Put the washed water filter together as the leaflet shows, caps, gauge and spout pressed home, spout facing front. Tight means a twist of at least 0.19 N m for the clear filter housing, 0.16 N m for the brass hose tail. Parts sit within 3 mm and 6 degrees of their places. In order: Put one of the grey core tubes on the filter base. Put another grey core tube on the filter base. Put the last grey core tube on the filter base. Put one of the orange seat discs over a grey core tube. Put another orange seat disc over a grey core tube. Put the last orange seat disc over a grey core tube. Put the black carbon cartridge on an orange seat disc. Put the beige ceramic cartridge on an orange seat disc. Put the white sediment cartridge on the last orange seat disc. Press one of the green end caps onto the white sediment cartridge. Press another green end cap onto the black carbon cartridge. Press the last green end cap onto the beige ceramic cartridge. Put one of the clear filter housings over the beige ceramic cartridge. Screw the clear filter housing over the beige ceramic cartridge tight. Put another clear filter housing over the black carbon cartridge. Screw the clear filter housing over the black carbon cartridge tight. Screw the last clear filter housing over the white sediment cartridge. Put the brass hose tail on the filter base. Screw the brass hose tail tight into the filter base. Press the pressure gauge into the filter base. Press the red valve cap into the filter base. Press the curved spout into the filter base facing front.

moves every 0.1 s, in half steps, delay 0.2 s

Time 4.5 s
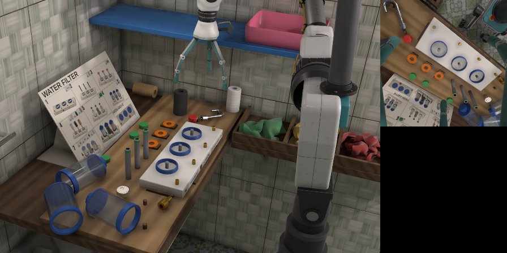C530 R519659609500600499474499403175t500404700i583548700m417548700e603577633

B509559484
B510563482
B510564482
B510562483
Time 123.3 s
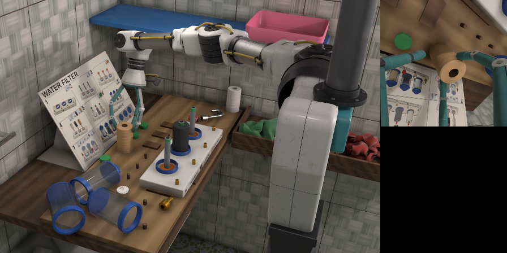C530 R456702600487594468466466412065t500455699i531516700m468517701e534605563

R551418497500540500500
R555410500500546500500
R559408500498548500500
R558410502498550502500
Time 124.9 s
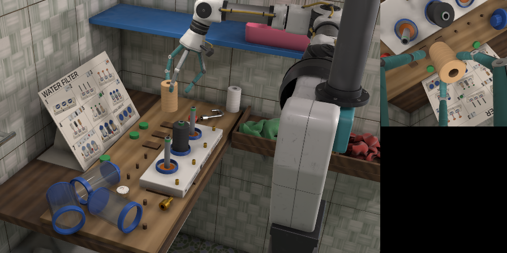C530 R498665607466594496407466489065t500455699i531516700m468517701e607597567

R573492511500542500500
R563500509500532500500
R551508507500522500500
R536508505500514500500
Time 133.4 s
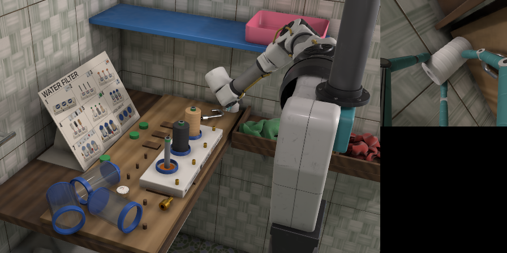C530 R554707678529557577409541504066t500464700i539523699m468520701e585608571

R484418445500468500500
R475416422500460500500
R469422411500456500500
R463428404502456500500
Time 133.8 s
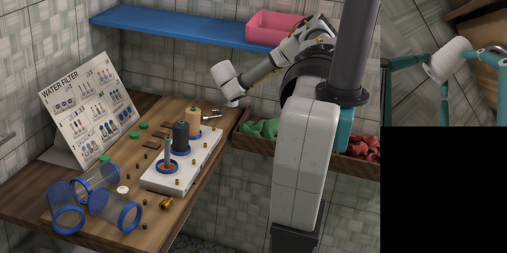C530 R551695671517558580409541490065t500465700i539523699m469521701e601601568

R464434400502454500500
R462440398500454502500
R465444396500454502500e586484454
R463448396500454500500
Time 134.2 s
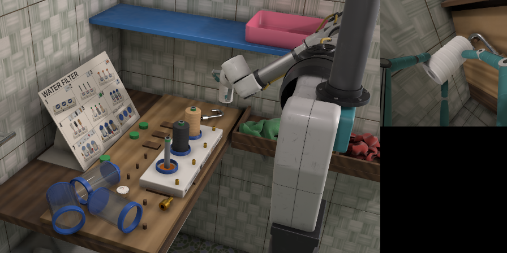C530 R543684655495557582415541466065t500465700i539523699m469521701e619596561

R463452396500454500500
R461454393500454500500
R461458393500454502500
R461460391500454502500e553484455
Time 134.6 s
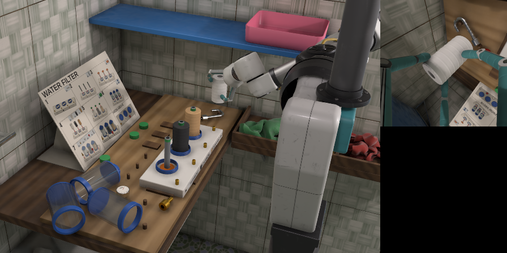C530 R536676637474558577427541445065t500465700i539523699m469521701e631593554

R461462393500454502500
R461466393500454500500
R459470393500454500500
R457474391500454500500
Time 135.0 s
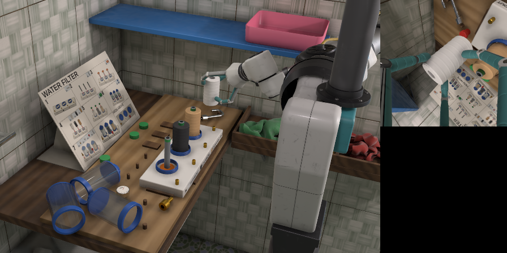C530 R528670619454557568444541428065t500465700i539523699m469521701e640590546

R457476391500454502500
R457480393500454500500e524492475
R455484392500454500500e519498481
R453488394500454500500e510498489
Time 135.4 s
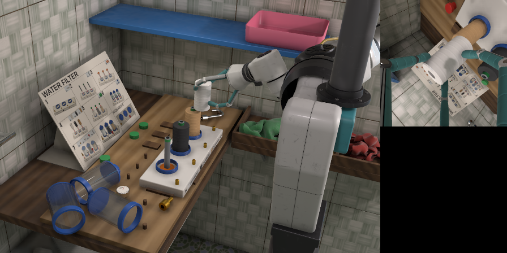C530 R520666599438557553465541415065t500465700i539523699m469521701e644586542

R451492394500454502500
R446498397498454500500
R442502397498456500500
R436508400500462500500
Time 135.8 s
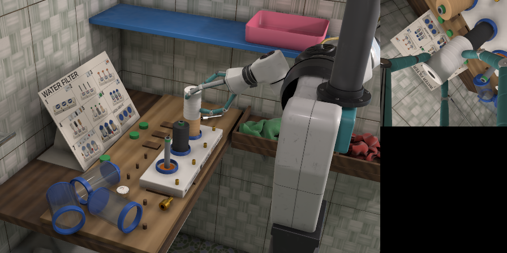C530 R511665580426557535489541409065t500465700i539523699m469521701e645585541

R431512405500472500500
R437512422500482500500
R448510442
R465506465
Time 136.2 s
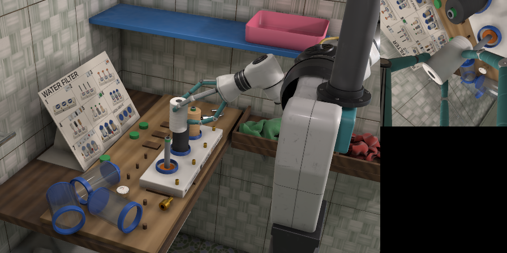C530 R499667564421557520506541409065t500465700i539523699m469521701e638587548

R481502479
R492500489
hold
hold
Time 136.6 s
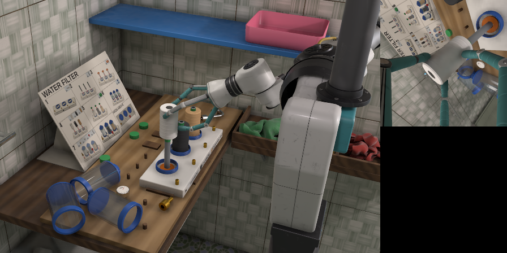C530 R495668559421558519507540409065t500465700i539523699m469521701e634588552

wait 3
R498496500
hold
hold
R498498498
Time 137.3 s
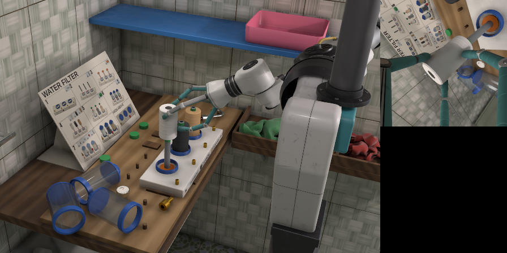C530 R494668559421558519507540409065t500465700i539523699m469521701e633589552

hold
hold
R501506496
R501514494
R501522494
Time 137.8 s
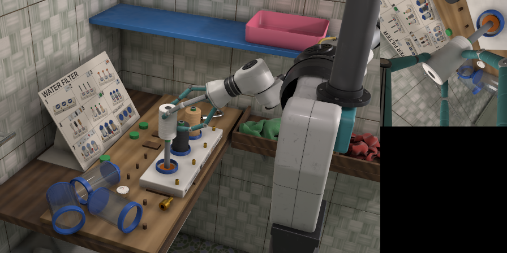C530 R494668559421558519507540409065t500465700i539523699m469521701e633589552

R501526496
R500534498
R500544498
R498562500
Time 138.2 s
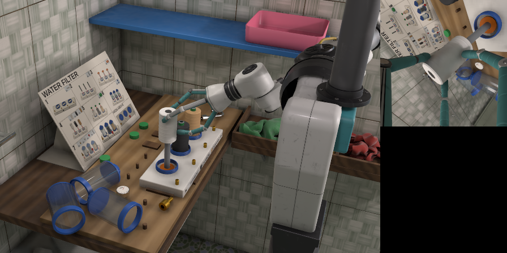C530 R494673559421558519507540409065t500465700i539523699m469521701e632592553

R498578500e468532524
R500588500e453524530
R500590500e444516534
R500578498e447508533
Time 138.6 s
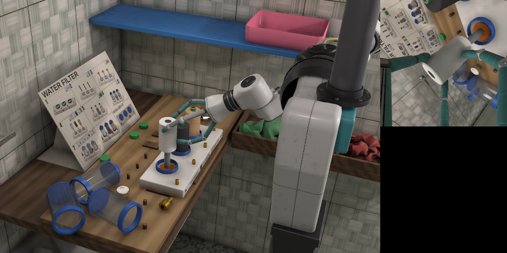C530 R494684559420557519507541409065t500465700i539523699m469521701e627597557

R500560498e454508526
R501534496e471502516
hold
hold
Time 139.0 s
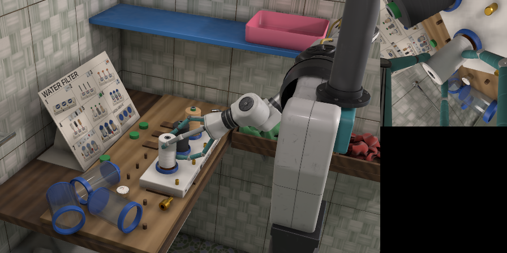C530 R494697559420557519507540409065t500465700i539523699m469521701e618598562

hold
hold
Rt500503500m503497500
R499498496498502500500t500501500m500501500
Rt500499500i501501500m499501500
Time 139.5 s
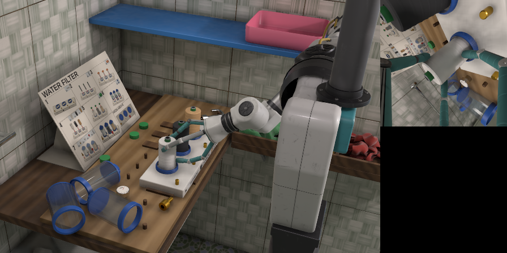C530 R494698559420557519507540409066t500464700i539523699m469520701e618598562

R503494496500500500500t500498500i502501500m499501500e502494502
R515478494t500497500i503502500m498500500e520482491
R529460492t500497500i503502500m498501500
R533448499499500496500t500492499i506503500m493503499
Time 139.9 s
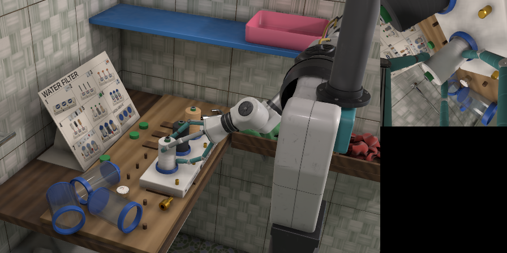C530 R495698559421558519507540408069t500462701i540524699m467521701e618597562

R525448510497500490500i503502500m494502499e542456474
R497454532494502483500t500496499i501500500
R475462549493502479500i498498500m499499499
R455468556491502477500i497498500
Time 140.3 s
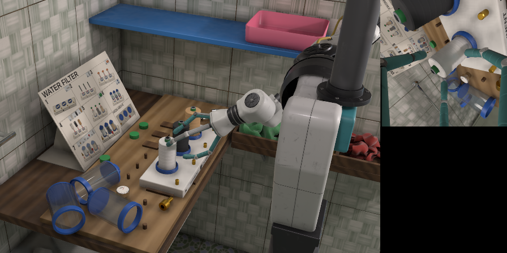C530 R500691560423561519508539408083t500455700i545526699m461524701e625590558

R445478557492502475500i496498500
R438484552492504475500i496498500
R434490549494504475500
R429496546494504473500
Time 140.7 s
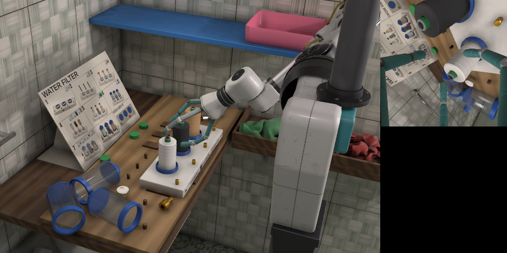C530 R493687570432572516513533406079t500455699i542524700m460523700e616584562

R423502543492504473500
R416508536490504470500
R402516532489506466500
R389524524488506460500e355690509
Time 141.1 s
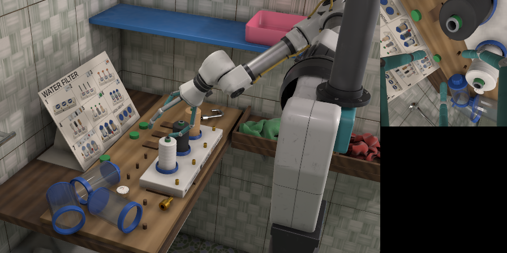C530 R482688578445582514515526405078t500455699i540523700m460523700e604595567

R377536512486506456500
R372544502487504454500
R374554492489506454500
R381560487490506456500
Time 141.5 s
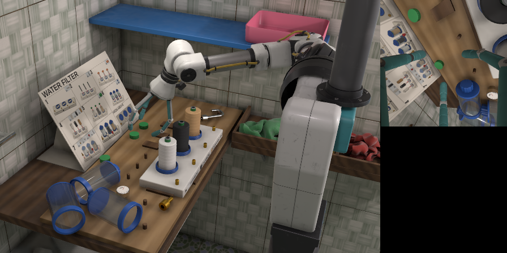C530 R464694583465593508517514402078t500455699i540523700m460523700e576625567

R391568482492506458500
R406572482494506461500
R428568483498504471500
R451560489
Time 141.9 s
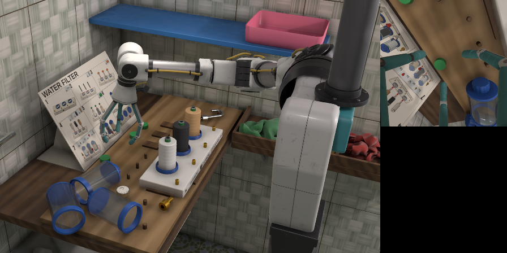C530 R445706580490600500516502401078t500455699i540523700m460523700e538634556

R477540495503502494500
R492520499
hold
hold
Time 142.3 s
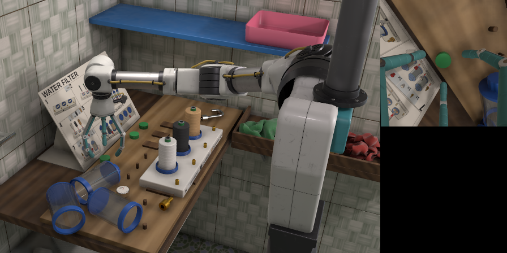C530 R438716578500600499515499401078t500455699i540523700m460523700e524635548

hold
hold
hold
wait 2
R505496497
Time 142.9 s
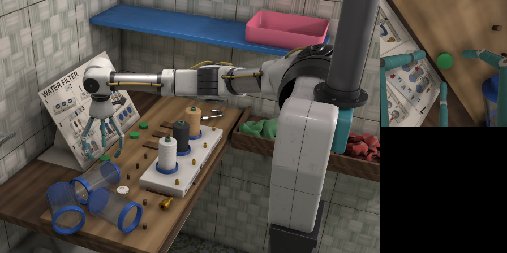C530 R437716579500600500515500401078t500455699i540523700m460523700e524635548

hold
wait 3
R501496494
R499496490 B500497500
R496498485 B500494500
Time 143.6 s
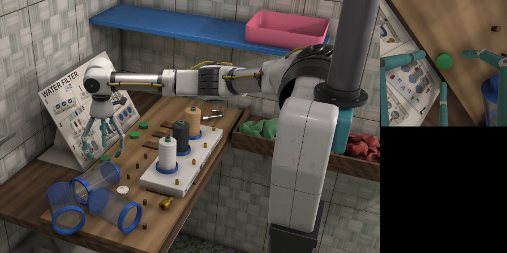C530 R438716579500600500515500401078t500455699i540523700m460523700e525635548

R495498481 B500492500
R495498479 B501490500
R494496473 B501488500
R491496466 B501486500
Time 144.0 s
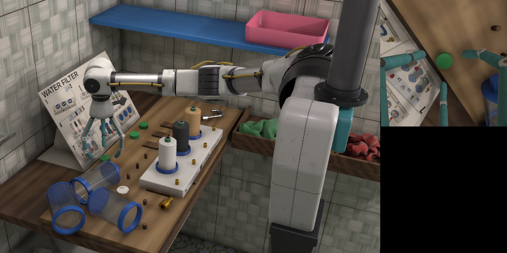C530 R438716579500600500515500401078t500455699i540523700m460523700e526635551

R491498464 B500485500
R490498460 B500485500
R490498460 B500484500
R488496458 B501484500
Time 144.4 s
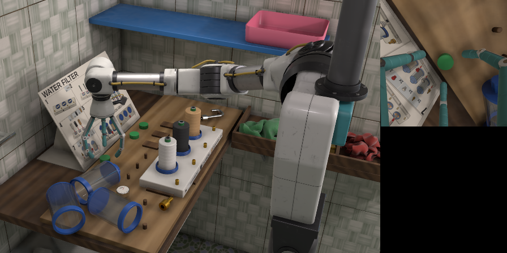C530 R438716579500600500515500401078t500455699i540523700m460523700e527637556

R488496460 B501484500
R489498464 B501485500
R489496464 B500486500
R491496466 B500488500
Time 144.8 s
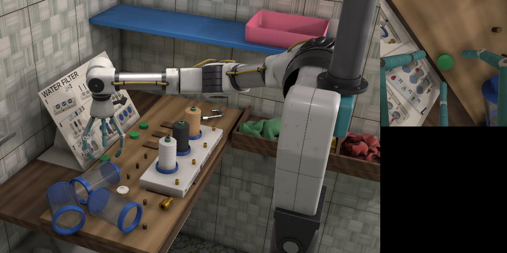C530 R438716579500600500515500401078t500455699i540523700m460523700e528638560

R492496469 B500489500
R494496473 B501491500
R495496479 B501493500
B500496500
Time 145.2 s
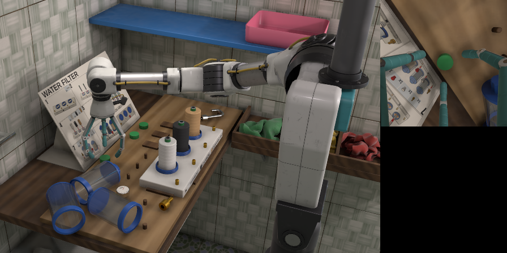C530 R438716579500600500515500401078t500455699i540523700m460523700e529639563

R499496492
R501496494
hold
hold
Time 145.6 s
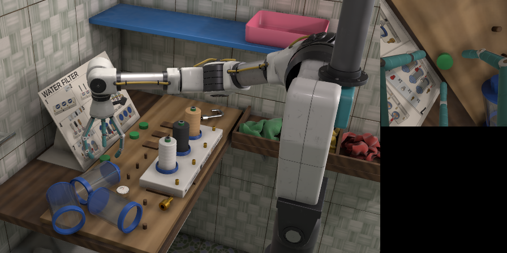C530 R438716579500600500515500401078t500455699i540523700m460523700e529639564

hold
R505508497t500502500i498499500m502499500
R507520497t500508500i493496500m507496500
R507528497t500512500i490494500m511494500
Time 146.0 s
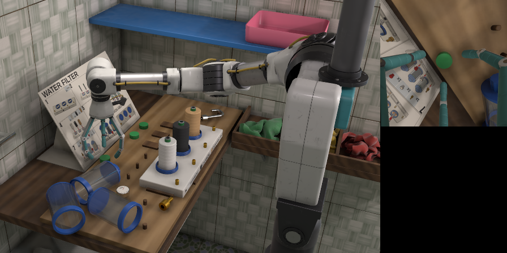C530 R437716578500600500515500401078t500455699i540523700m460523700e529639564

R505528497t500511500i490494500m511494500
R503518496t500504499i494497499m506497499
Rt500513497i483490496m516491496
Rt500502500i498499500m503499500
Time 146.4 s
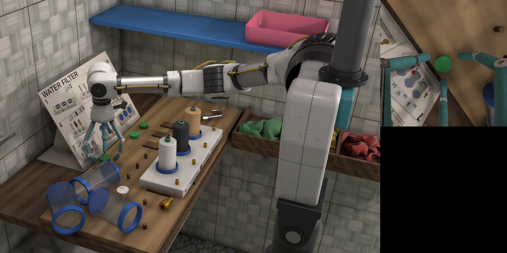C530 R438721578500600500515499401053t500467699i529517700m472516700e529641563

Rt500509499i489494498m512493498
Rt500495502i507504502m493504502
hold
Rt500494501i508504501m491505501
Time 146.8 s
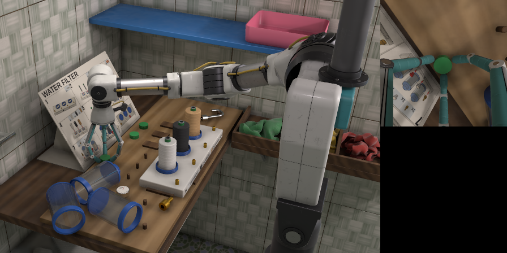C530 R438722578500600500515500401033t500475698i520511698m482511698e529641563

Rt500498500i503501500m497502500
Rt500505500i496498500m504497500
Rt500505500i496498500m504498500
Rt500505500i496498500m504498500
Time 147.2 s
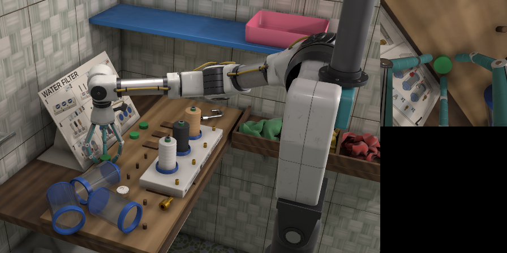C530 R438722578500600500515500401049t500469699i527515699m473516699e529641563

Rt500505500i496498500m504498500
Rt500505500
Rt500505500i496498500m504498500
Rt500501500i501500500m504497500
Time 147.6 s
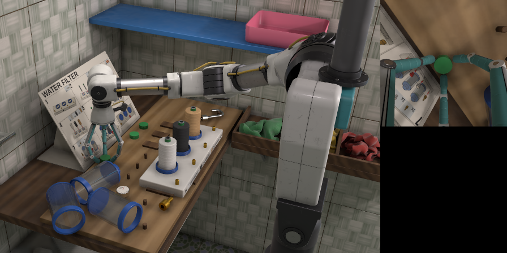C530 R438722578500600500515500401035t500477699i521512699m479512699e529641563

Rt500506498i493495498m508495498
Rt500517494i479488492m520488492
Rt500524491i470483488m527484488
R502490498500496500500t500519494i475486491m523486491
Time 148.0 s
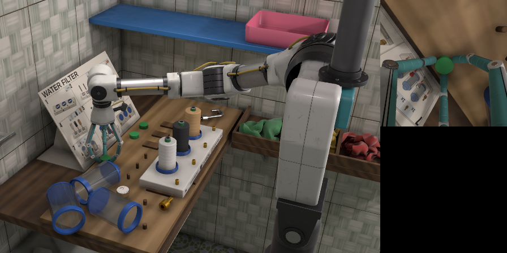C530 R438722578500600500515500401032t500479699i521512699m481511700e529641563

R503468496500488500500i474485490m524486490
R509440495500474500500i474484490
R522414491500450500500t500518494i473484489m525485489
R542400486500430500500t500519494i472483489m526485489
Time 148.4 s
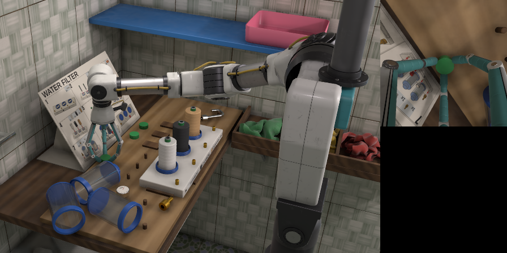C530 R438719578500600500519499402030t500481698i520512699m482511699e530640564

R561398481500416500500
R578406477500412500500t500522492i469482486m529483487
R591416475500410500500t500525491i465480484m532481485
R597426472498410498500
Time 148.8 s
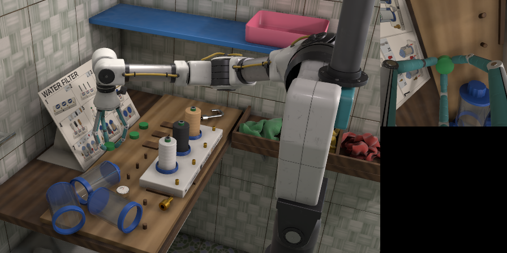C530 R445703576500600500556500417029t500481698i520512699m482511699e539634574

R604434469498410498500m533481485
R606442465498410498500m533482485
R611450462498410498500
R611458458498412498500
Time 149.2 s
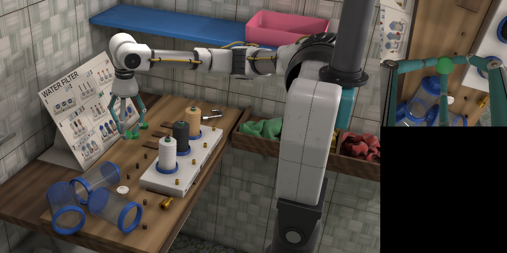C530 R462691572500600500590500457029t500481698i520512699m482511699e555629583

R610468453500414498500
R602476452500422498500
R583484458498444498500
R561488467498468498500
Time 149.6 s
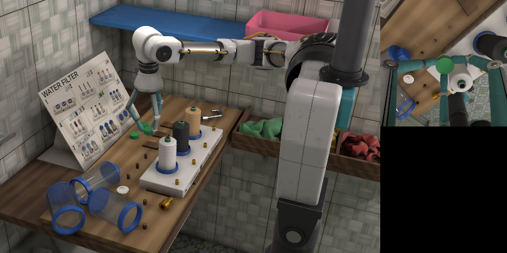C530 R480685565500600501600500508029t500481698i520512699m482511699e570623588

R538494477498486498500
R522496485498494500500
hold
hold
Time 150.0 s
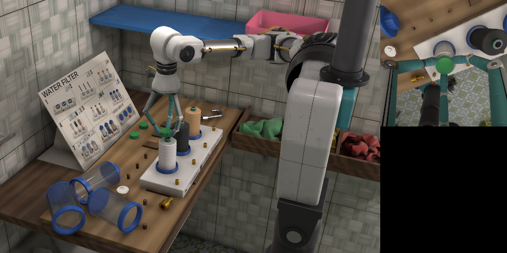C530 R491683560500600500596500528029t500481698i520512699m482511699e577620589

hold
Rt500523492
hold
hold
R499498496503500492500
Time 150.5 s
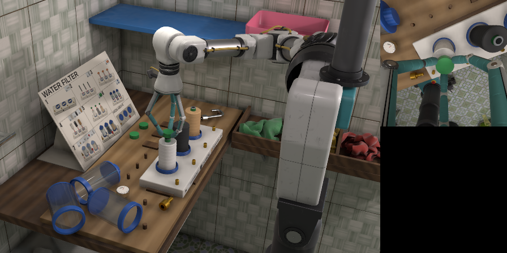C530 R491683560500600500596500528029t500481698i520512699m482511699e577620589

R495500493504500484500
R493502493505500482500
R495508495
R498508498
R502510498
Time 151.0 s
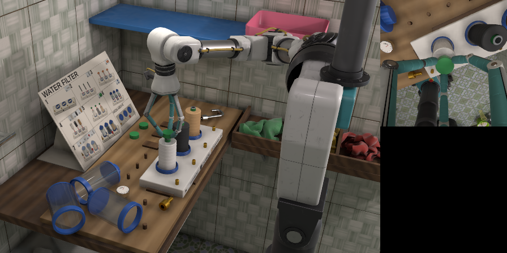C530 R491684559508600501596492528029t500481698i520512699m482511699e571622588

R502510498i464481483m534482484
R502512498
R501510496
R503510496i465481484
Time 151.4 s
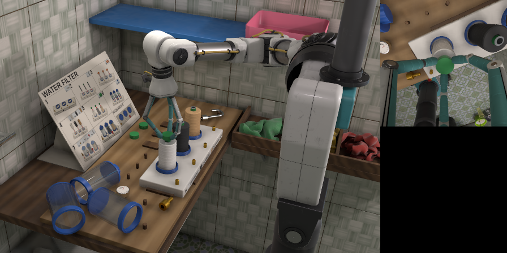C530 R491686559509600502596491528029t500481698i520512699m482511699e571623588

R501510496
R500512498
R502512498
R503516496
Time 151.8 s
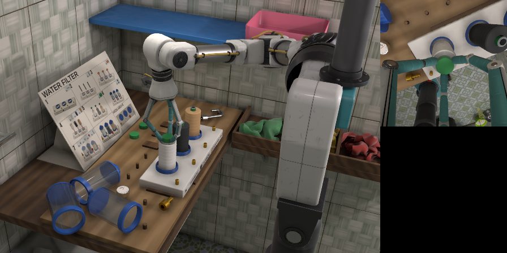C530 R491688559508600502596491528029t500481698i520512699m482511699e571624588

R503518496
R503520496t501521493m534483484
R502524498
R502526498t500524492i466479486m532481486
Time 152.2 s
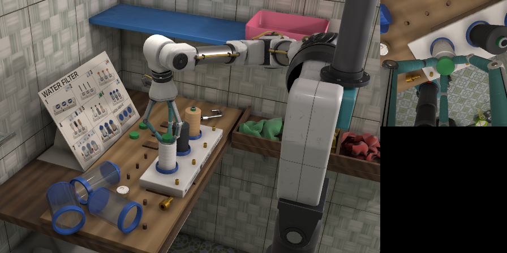C530 R491688559508600502596492528028t500482697i520513699m482511698e571624587

R504526499
hold
R500500500500500500500
hold
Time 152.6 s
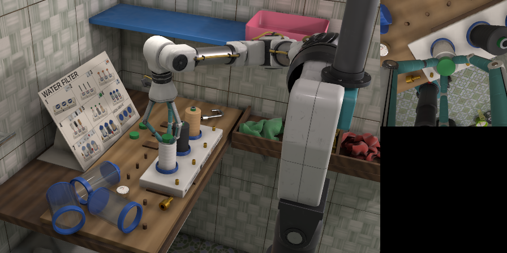C530 R490689559508600502596492528028t500484697i520513699m482511698e571624587

hold
hold
hold
hold
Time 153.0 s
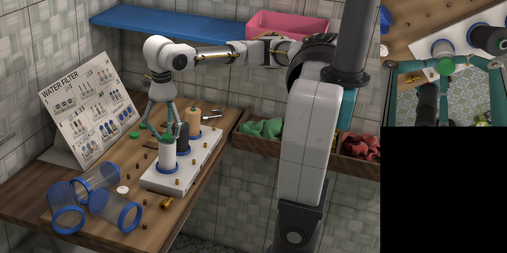C530 R490689560507600502596492528028t500483697i521513699m482511698e571624587

R500498498
hold
hold
hold
hold
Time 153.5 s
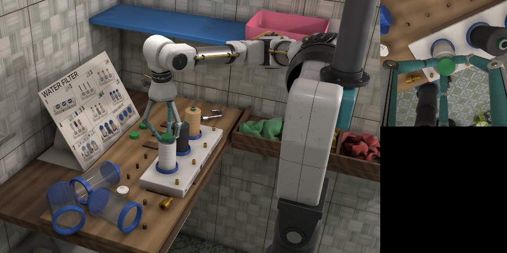C530 R490688560508600502596492528028t500483697i520513699m482510698e571624588

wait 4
Rt500515495i477486491m522488492
R503502496500502500500t500504499i494497499m505497499
Rt500499500i501500500m499500500
R503502496500500500500t500499500i501500500m499500500
R502502498500498500500t500498500i502500500m499500500
R500498498t500498500i502501500m499501500
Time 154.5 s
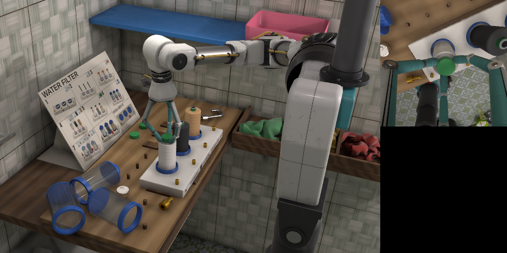C530 R490689559508600502596492527032t500482697i522514700m480512699e571624587

R500476500500500500500t500491501i505503500m495503500
R495456503500506500500t500488502i506503500m494504500
R483446518502514502500i503501500
R466458538502522502500t500496501i500499500e485474506
